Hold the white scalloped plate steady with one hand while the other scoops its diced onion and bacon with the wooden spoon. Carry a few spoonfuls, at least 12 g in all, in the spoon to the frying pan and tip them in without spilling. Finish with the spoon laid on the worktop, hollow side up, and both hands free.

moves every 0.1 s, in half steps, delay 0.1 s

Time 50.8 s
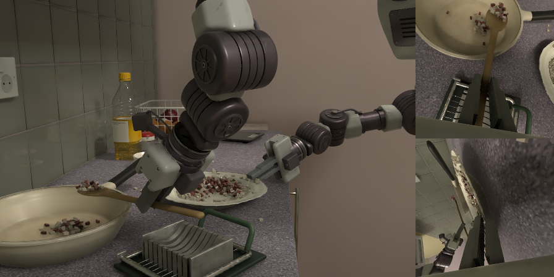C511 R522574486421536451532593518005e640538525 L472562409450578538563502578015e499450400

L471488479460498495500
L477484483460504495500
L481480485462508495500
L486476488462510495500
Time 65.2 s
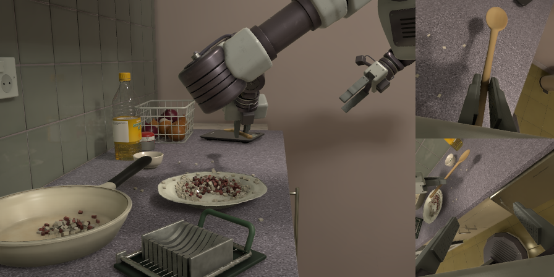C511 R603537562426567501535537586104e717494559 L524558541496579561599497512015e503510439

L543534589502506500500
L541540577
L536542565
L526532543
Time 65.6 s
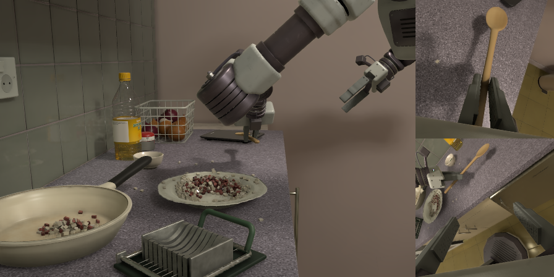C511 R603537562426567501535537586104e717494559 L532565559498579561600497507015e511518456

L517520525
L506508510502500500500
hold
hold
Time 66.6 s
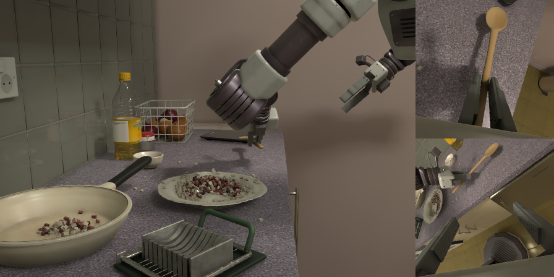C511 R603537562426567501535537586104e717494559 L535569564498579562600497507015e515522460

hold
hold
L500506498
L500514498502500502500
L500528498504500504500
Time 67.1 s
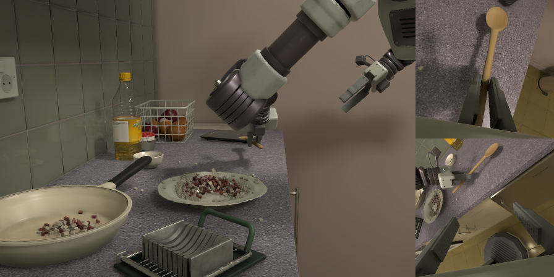C511 R603537562426567501534537586104e717495559 L535570564498579562600497507015e515522460

L498538496504500506500
L498540496504500506500
L498534496
L498524498
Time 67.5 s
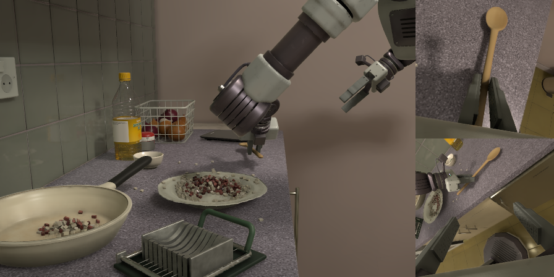C511 R603537562426567501534537586104e717495559 L535577564496577563600500507015e517525457

L500516498
L502508498
L502502498
hold
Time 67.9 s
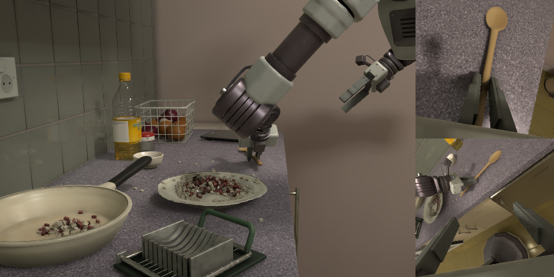C511 R603537562426567501535537586104e717495559 L535581564495577564600500507015e518526456

hold
L500498498500500500513
hold
hold
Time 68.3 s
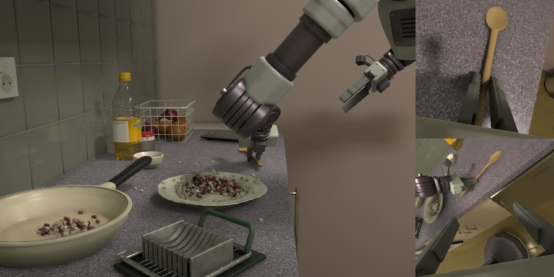C511 R603537562426567501534537586104e717495559 L535581564495577564600500507020e518526456

hold
hold
hold
L500492498
L500482498
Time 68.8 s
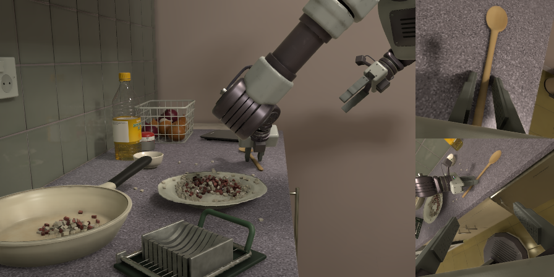C511 R603537562426567501534537586104e717495559 L535581564495577564600500507028e518526456

L498462498500502500500
L492442498496504500500
L476442497490508502500
L454462498480516503500
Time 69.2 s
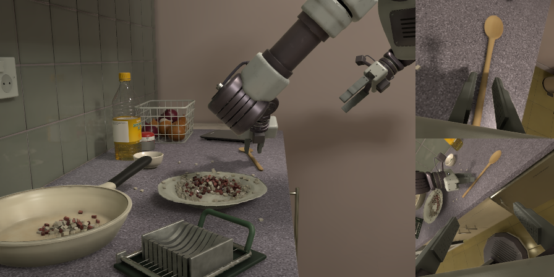C511 R603537562426567501534537586104e717495559 L534573564496578563600500505028e516523457

L440490496470522503500
R498500498 L432506494466526503500
L434514492466526505492
L432516492468526505500
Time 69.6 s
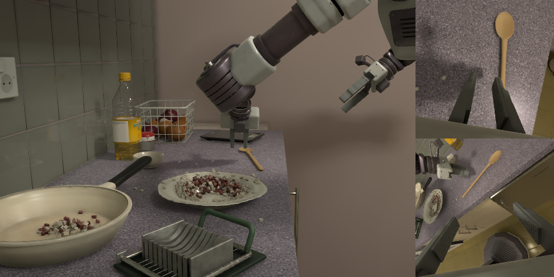C511 R602537562426567501535537586104e717495559 L522571564503588547599502490028e510513468

L436516492468524503500
L438516492470524503500
L446512492474520505500
L458508493480514505500
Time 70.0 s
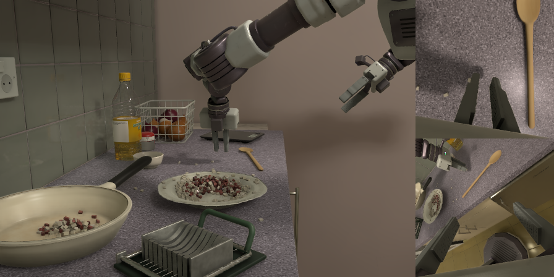C511 R602537562426567501535537586104e717495559 L509575563507596527596501473020e509502482

L476502495488508502500
hold
L498498496
hold
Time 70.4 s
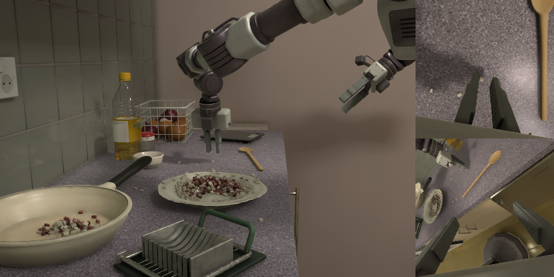C511 R602537562426567501535537586104e717495559 L505575562507598520595500468020e510496490

hold
L500506496
L500516496
L500526496
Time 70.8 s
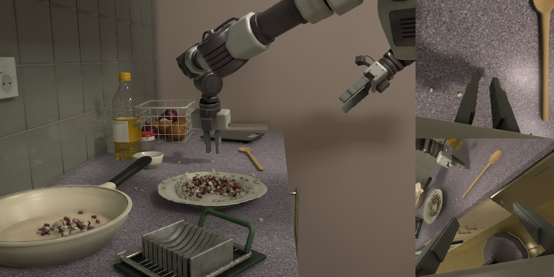C511 R602537562426567501535537586104e717495559 L504576562507598520595500468020e510496490

L498530498
L498528498
L500522496500500500488
L500512496
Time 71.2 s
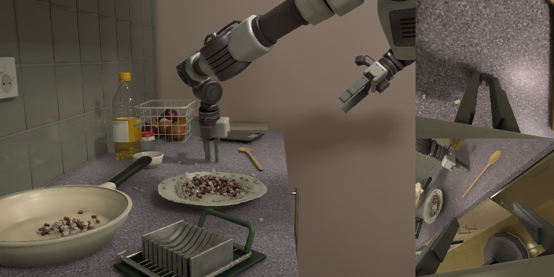C511 R602537562426567501535537586104e717495559 L504582562507598520595500468020e512498491

L500506498
hold
hold
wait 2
L502492498
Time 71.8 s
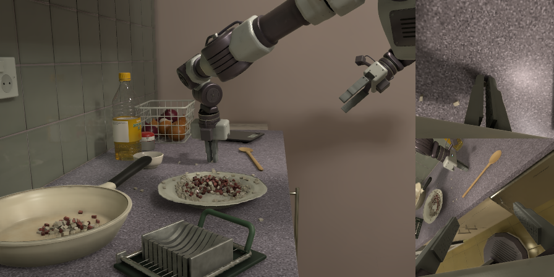C511 R602537562426567501534537586104e717495559 L504584562507598520595500468006e513498492

L502480498
L500462496
L500448496
L502452496
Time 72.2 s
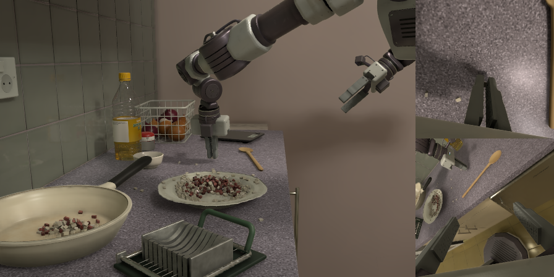C511 R602537562426567501534537586104e717495559 L504579562507598520595500468006e511498491

L502466496
L502484496
hold
hold
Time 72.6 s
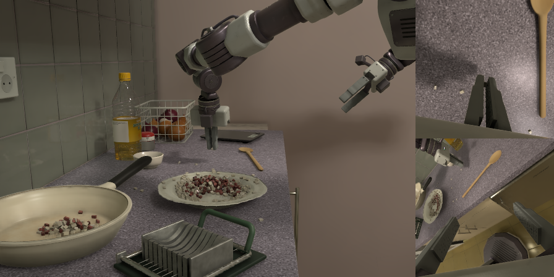C511 R602537562426567501535537586104e717495559 L504573562507598520595500468006e510495490

hold
hold
hold
hold
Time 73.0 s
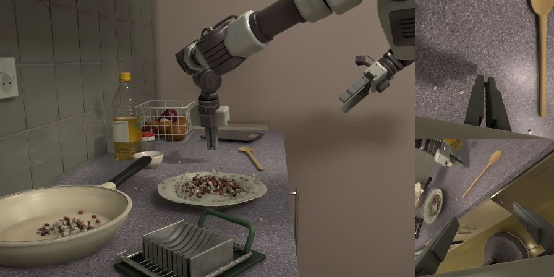C511 R602537562426567501534537586104e717495559 L504574562507598520595500468006e510495490

L502498496
hold
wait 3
L502498498
hold
